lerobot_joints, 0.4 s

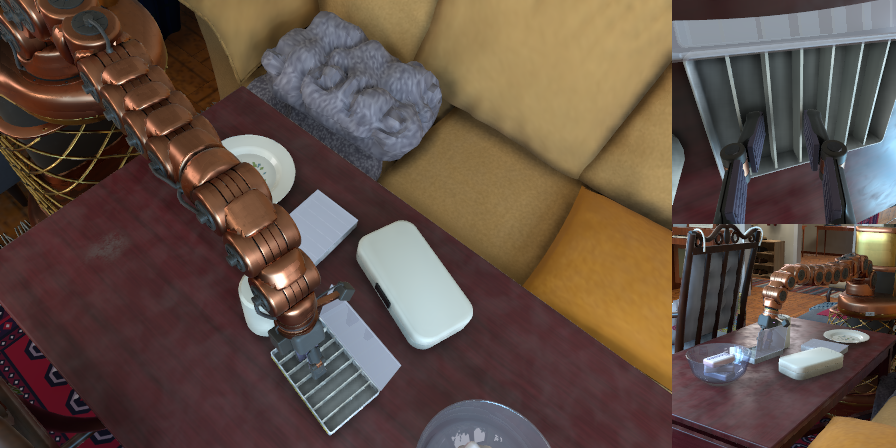R joints 1 32 4 -4 1 27 -89, 869 -103 26, 29 -5 -95, 94 -17 30, 34. Torso joints 365. Camera 1020 -290 873, -30 43 -85, 75 66 6
{"j1.pos": 1.4, "j2.pos": 32.2, "j3.pos": 3.8, "j4.pos": -3.8, "j5.pos": 0.5, "j6.pos": 27.2, "j7.pos": -88.7, "grip.pos": 35, "t1.pos": 364.8}

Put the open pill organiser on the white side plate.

{"j1.pos": 1.9, "j2.pos": 32.6, "j3.pos": 3.5, "j4.pos": -4.5, "j5.pos": 0.5, "j6.pos": 27.7, "j7.pos": -88.6, "grip.pos": 0, "t1.pos": 364.7}
